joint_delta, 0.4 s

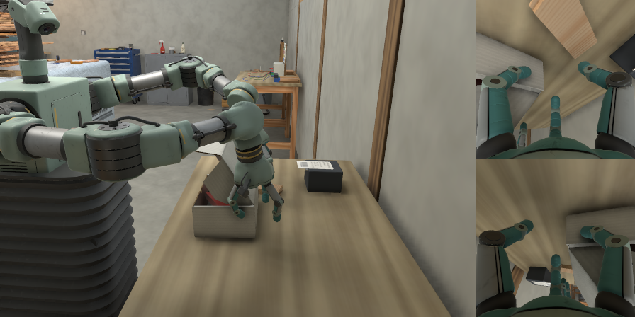R joints 93 29 -89 77 -117 92 64, 631 -131 89, 19 19 -96, -74 68 -1, 81, tips 0 -48 147, 36 34 146, -41 24 147. L joints 106 26 -112 84 -105 74 98, 627 127 87, 27 -11 -96, 46 89 3, 80, tips 0 48 147, 37 -32 146, -41 -24 147. Torso joints 264. Base. Camera 637 -989 503, -7 95 -31, 100 8 1

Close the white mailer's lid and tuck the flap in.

R582431452404541572251498t500500500i502494501m500500500 L559535502514523550449501t500500500i501502500m500500500 B500500500
